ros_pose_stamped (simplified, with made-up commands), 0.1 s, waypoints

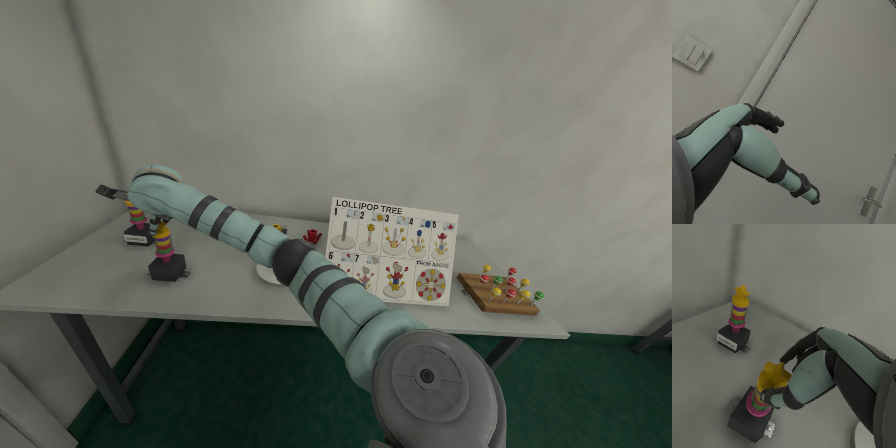R 750 -283 162, 35 19 -92, 61 -79 7, 26, tips 13 12 104, 13 66 105, 5 37 62. L 258 486 299, 88 -48 0, -44 -80 -41, 81, tips 13 10 103, 18 -89 104, 3 -89 105. Base. Head -58 23. Camera 158 -78 518, 40 -78 -48, -83 -53 18
right_pose: {position: {x: 0.7503, y: -0.2832, z: 0.1624}, orientation: {x: -0.925, y: -0.322, z: -0.200, w: 0.035}}
right_gripper: {position: 0.0263}
right_thumb: {thumb_x: 0.0127, thumb_y: 0.0124, thumb_z: 0.1044}
right_index: {index_x: 0.0126, index_y: 0.0661, index_z: 0.1052}
right_middle: {middle_x: 0.0054, middle_y: 0.0366, middle_z: 0.0621}
left_pose: {position: {x: 0.2580, y: 0.4856, z: 0.2993}, orientation: {x: 0.633, y: -0.314, z: 0.707, w: 0.031}}
left_gripper: {position: 0.0806}
left_thumb: {thumb_x: 0.0127, thumb_y: 0.0103, thumb_z: 0.1033}
left_index: {index_x: 0.0178, index_y: -0.0890, index_z: 0.1043}
left_middle: {middle_x: 0.0034, middle_y: -0.0895, middle_z: 0.1053}
base: {forward: 0.0000, left: 0.0000, turn_left: 0.000}
head: {pan: -1.008, tilt: 0.393}

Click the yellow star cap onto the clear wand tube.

right_pose: {position: {x: 0.7409, y: -0.2881, z: 0.1877}, orientation: {x: -0.925, y: -0.321, z: -0.197, w: 0.038}}
right_gripper: {position: 0.0269}
right_thumb: {thumb_x: 0.0129, thumb_y: 0.0125, thumb_z: 0.1044}
right_index: {index_x: 0.0122, index_y: 0.0664, index_z: 0.1054}
right_middle: {middle_x: 0.0054, middle_y: 0.0370, middle_z: 0.0619}
left_pose: {position: {x: 0.2579, y: 0.4855, z: 0.2993}, orientation: {x: 0.631, y: -0.315, z: 0.708, w: 0.029}}
base: {forward: 0.0000, left: 0.0008, turn_left: 0.001}
head: {pan: -1.006, tilt: 0.393}
